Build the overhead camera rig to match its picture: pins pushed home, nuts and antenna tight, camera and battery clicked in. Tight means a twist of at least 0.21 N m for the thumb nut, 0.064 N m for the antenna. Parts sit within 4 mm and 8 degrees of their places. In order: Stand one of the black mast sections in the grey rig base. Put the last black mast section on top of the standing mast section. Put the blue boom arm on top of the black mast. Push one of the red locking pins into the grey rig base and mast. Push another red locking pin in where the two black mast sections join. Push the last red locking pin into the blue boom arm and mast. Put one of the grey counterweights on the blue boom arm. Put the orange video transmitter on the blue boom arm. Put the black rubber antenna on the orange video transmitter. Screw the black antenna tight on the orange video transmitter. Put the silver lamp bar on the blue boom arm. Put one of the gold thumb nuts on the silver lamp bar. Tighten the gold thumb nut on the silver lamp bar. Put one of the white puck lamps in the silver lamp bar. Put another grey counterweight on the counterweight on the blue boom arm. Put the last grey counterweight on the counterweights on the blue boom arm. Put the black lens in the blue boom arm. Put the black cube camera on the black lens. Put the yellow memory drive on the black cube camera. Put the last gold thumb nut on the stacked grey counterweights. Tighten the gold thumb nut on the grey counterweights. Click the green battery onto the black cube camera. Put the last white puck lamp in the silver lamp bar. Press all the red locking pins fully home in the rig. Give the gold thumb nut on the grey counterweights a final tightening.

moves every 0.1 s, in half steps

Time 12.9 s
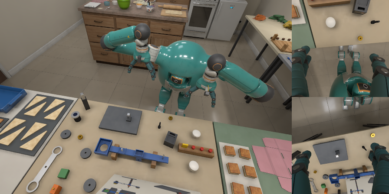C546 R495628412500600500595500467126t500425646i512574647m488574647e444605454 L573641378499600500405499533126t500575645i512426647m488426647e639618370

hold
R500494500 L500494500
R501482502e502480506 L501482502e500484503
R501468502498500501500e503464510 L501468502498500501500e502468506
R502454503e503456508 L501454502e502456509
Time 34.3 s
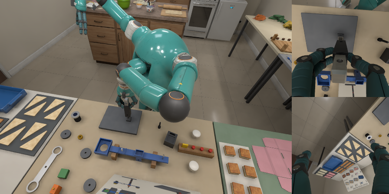C546 R404589468477596487548500412126t500425646i512574647m488574647e426569539 L476655376500600500599500483024t500521645i512479646m488480646e521585317

hold
hold
L504502515500502503500
L506504528501502504500
L504508522
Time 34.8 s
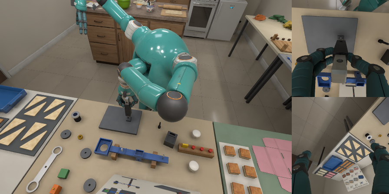C546 R404589468477596487548500412126t500425646i512574647m488574647e426569539 L476656379498600500598502482024t500521645i512479646m488480646e519585318

L503514508
L502520499
L500524500
L500530500
L500534500
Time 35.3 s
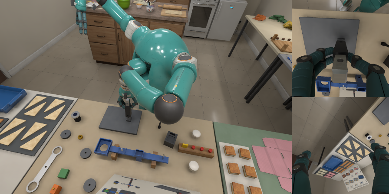C546 R404589468477596487548500412126t500425646i512574647m488574647e426569539 L477662380498600501598502482024t500521645i512480646m488480646e518589318

L501532502
L501528502
L503524500500500500500
L501520502
L501510502
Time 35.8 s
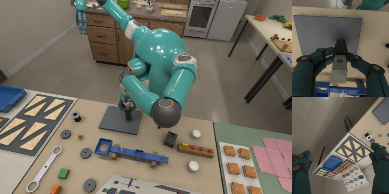C546 R404589468477596487548500412126t500425646i512574647m488574647e426569539 L476669380497600500598503482024t500521645i512480646m488480646e516594317

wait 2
Lt500488496i500509497m500510497
Lt500501500i500501500m500501500
L501498502t500502500i500499500m500499500
Lt500503500i500498500m500497500
Lt500503500i500497500m500497500
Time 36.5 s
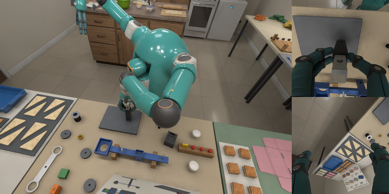C546 R404589468477596487548500412126t500425646i512574647m488574647e426569539 L477669380498600500598502482030t500524645i512477646m488477647e516594317

Li500497500m500497500
hold
Lt500501500m500498500
L500494500t500501500i500499500
L500472500t500502500
L499448498
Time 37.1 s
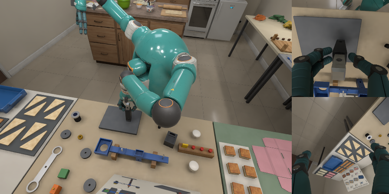C546 R404589468477596487548500412126t500425646i512574647m488574647e426569539 L477667380498600500598503482035t500526645i512474647m488474647e517593317

L499430498
L499424496t500504500i500496500m500496500
L495426486497502500500
L487436470496502501500e527458502
L475460439492504503500e536474495
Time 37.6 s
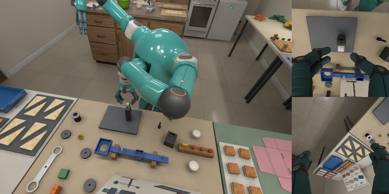C546 R404589468477596487548500412126t500425646i512574647m488574647e426569539 L476648377497600499598503481043t500531645i512471647m488471647e522581318

L463484410488506504500e540494490
L456500391485506504500e538508487
L453502383485508506500e534508489
L453506380485508506500e527510490
L452506381485508506500e520510493
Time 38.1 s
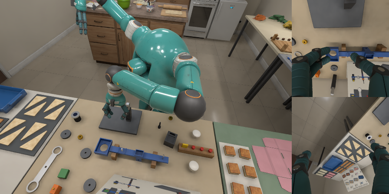C546 R404589468477596487548500412126t500425646i512574647m488574647e426569539 L464646348492599488597505474044t500531645i512470647m488470647e532582315

L452502381484508505500
L452500381482508506500
L452506381484508505500
L452506381484508505500
L452506381482506506500
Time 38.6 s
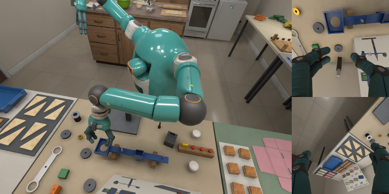C546 R404589468477596487548500412126t500425646i512574647m488574647e426569539 L452647316487596475594504467044t500531645i512470647m488470647e532585314

L451504384482506506500e480510503
L450504383484508505500e471510504
L449502381484508505500e465514506
L450506383484508505500
L448506384482508506500
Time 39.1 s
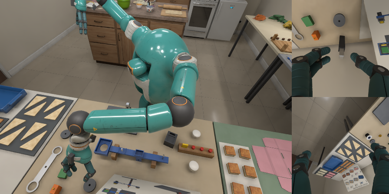C546 R404589468477596487548500412126t500425646i512574647m488574647e426569539 L439647283482591463592502460044t500531645i512470647m488470647e524589316

L455518396484506505500
L463530413485506504500
L475540449
L488544484
L494528499
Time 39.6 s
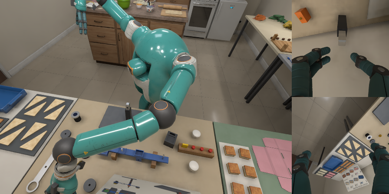C546 R404589468477596487548500412126t500425646i512574647m488574647e426569539 L432655264479587455590500457044t500531645i512470647m488470647e513598319

L498510501
hold
hold
L503518500
L506536501
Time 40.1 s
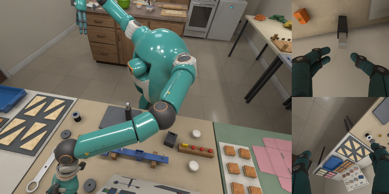C546 R404589468477596487548500412126t500425646i512574647m488574647e426569539 L432658264478587455590500457044t500531645i512470647m488470647e514599318

L506542501
L501538502
L500540500e497512502
L498540501e495514504
L498538501e495518504
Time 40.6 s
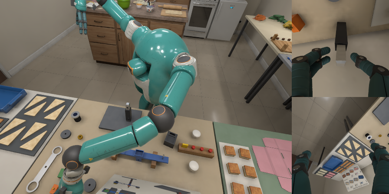C546 R404589468477596487548500412126t500425646i512574647m488574647e426569539 L432669264478587455590500457044t500531645i512470647m488470647e513604318

L500538500t500496500i500504500m500505500e495520504
L502538499t500495500i500505500e495520504
L500534500i500505500m500505500e495518504
L500520500t500495500i500505500m500506500e500510503
Lt500495500i500505500m500505500e501504502
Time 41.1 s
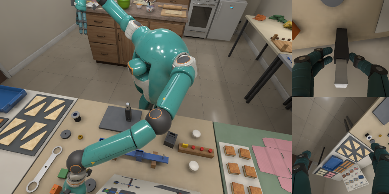C546 R404589468477596487548500412126t500425646i512574647m488574647e426569539 L432677264478587455590500457033t500526645i512475647m488476647e512609319

Lt500495500i500505500m500506500
Lt500495500i500505500m500506500
Lt500501500i500502500m500501500
Lt500491497i500506498m500507498
Lt500482493i500512496m500513495
Lt500475489i500517493m500518493
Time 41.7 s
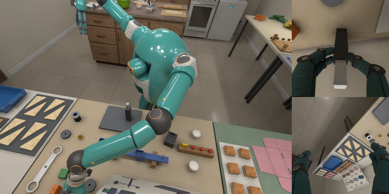C546 R404589468477596487548500412126t500425646i512574647m488574647e426569539 L432677264478587455590500457025t500522645i512480646m488480647e512609319

hold
Li500518493m500519493
hold
L501496502
L501474502
L501450504500498500500
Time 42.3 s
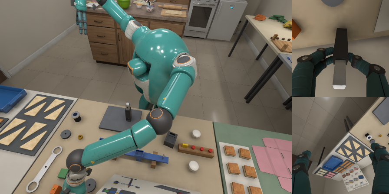C546 R404589468477596487548500412126t500425646i512574647m488574647e426569539 L432674265478587455590500457024t500521645i512480646m488480647e512608319

L506436521504492502500
L513436545508482501500
L523444570511470502500
L528452594516460501500e519454496
L531458609516456501500e512456499
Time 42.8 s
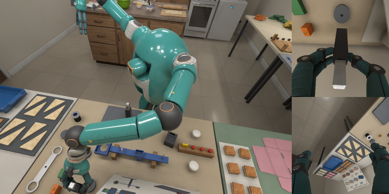C546 R404589468477596487548500412126t500425646i512574647m488574647e426569539 L438659282487590459598505480024t500521645i512480646m488480647e518597317

L534456612514452499500
L535460614513450498500
L535458614513452498500
L533458615510450497500
L535458614509450496500e481472514
